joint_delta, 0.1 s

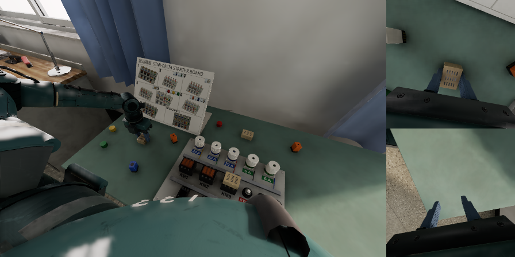R joints 112 102 -112 121 -94 91 -69, 300 -449 170, 0 1 -100, 100 0 0, 50. L joints 91 73 -124 96 87 -57 -152, 396 433 17, 1 -1 -100, 7 -100 1, 37. Torso joints 421. Base. Head 25 47. Camera 102 34 548, 62 29 -73, 42 -91 0

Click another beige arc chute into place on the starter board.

L533528519530499450500463 B500500500
